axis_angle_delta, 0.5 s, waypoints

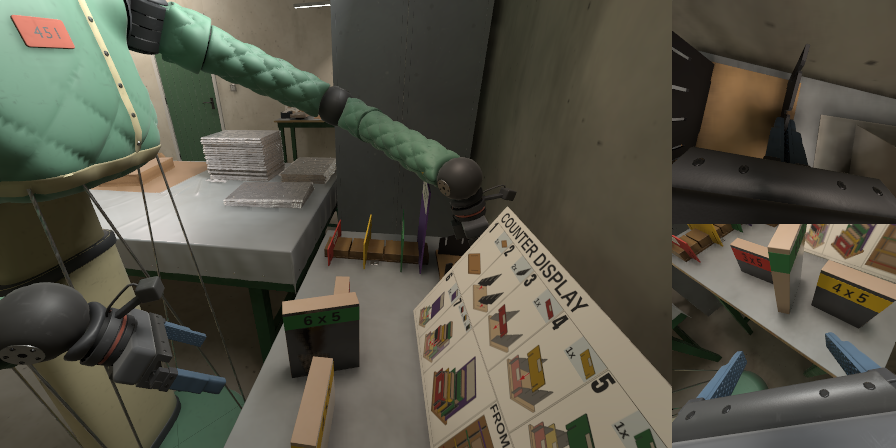R 415 -206 107, 54 45 -71, 72 -68 12, 110. L 897 171 98, 40 1 -92, 1 -100 -1, 3. Base. Camera 696 -494 500, -20 88 -44, 98 20 -4

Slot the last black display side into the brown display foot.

right position: 0.0 0.0 0.0
left position: 0.0 -0.3 -0.2; rotation: -0.99 0.08 -0.12 0.2; gripper: 0.0
base: 0.0 0.0 0.0
